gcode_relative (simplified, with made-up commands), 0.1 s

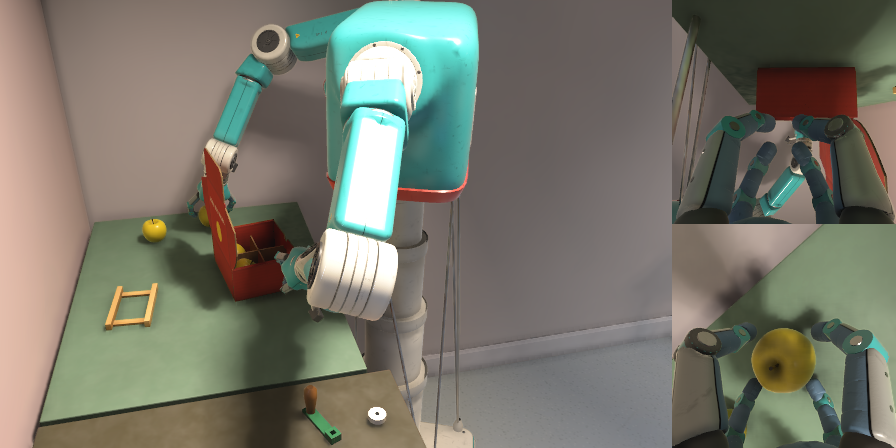R 518 -168 40, 34 -32 -89, -49 75 -45, 68, tips 0 -41 123, 41 0 123, 0 41 123, -40 0 123. L 194 170 105, 45 -72 -52, 39 69 -61, 25, tips 0 20 123, 20 0 123, 0 -19 123, -20 0 123. Base. Camera -93 1146 733, 18 -87 -46, -98 -20 0

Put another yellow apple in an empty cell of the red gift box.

T1 G91 G1 X0.0 Y0.0 Z0.0 A0.0 B0.0 C0.0 S58.9
T1 M100 (thumb) 0.0 1.0 0.0
T1 M100 (middle) 0.0 -1.0 0.0
T1 M100 (ring) 1.0 0.0 0.0
T2 G91 G1 X0.0 Y0.0 Z0.0 A0.0 B0.0 C0.0 S25.9
